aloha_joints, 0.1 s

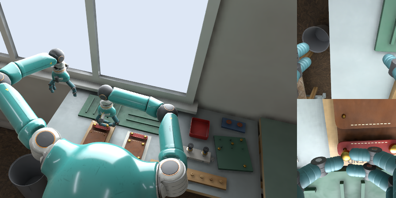R joints 111 16 -70 82 82 -94 -1, 438 131 50, -1 -1 -100, 0 100 -1, 5, tips 0 -12 130, 12 12 131, -12 7 130. L joints 126 91 -100 93 -74 81 -65, 527 405 130, 0 1 -100, -1 -100 -1, 106, tips 0 62 145, 12 -61 147, -12 -61 147. Torso joints 370. Base. Camera -392 -209 1158, 69 12 -71, 23 -97 7
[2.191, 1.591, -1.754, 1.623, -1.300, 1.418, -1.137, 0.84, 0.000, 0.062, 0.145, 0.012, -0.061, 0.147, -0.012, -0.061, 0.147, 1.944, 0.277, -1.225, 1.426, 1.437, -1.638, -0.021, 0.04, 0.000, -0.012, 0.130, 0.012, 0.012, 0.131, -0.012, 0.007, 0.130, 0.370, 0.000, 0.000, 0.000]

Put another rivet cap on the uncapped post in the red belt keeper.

[2.191, 1.592, -1.754, 1.623, -1.300, 1.418, -1.137, 0.84, 0.000, 0.062, 0.145, 0.012, -0.061, 0.147, -0.012, -0.061, 0.147, 1.933, 0.277, -1.231, 1.427, 1.427, -1.628, -0.024, 0.00, 0.000, -0.010, 0.129, 0.012, 0.007, 0.128, -0.012, 0.007, 0.130, 0.370, 0.000, 0.000, 0.000]
